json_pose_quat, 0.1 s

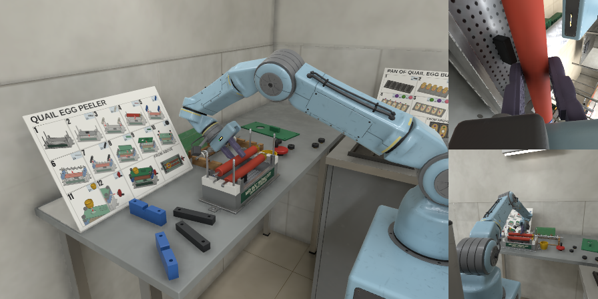R 571 15 85, -76 -1 -65, -65 0 76, 25. Base. Camera 109 755 474, 52 -77 -38, -83 -56 0
{"arm": {"position": [0.571, 0.015, 0.085], "rotation": [0.298, 0.644, -0.640, -0.295], "gripper": 0.025}, "base": [0.000, 0.000, 0.000]}

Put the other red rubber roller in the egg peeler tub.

{"arm": {"position": [0.571, 0.015, 0.084], "rotation": [0.298, 0.644, -0.640, -0.296], "gripper": 0.000}}
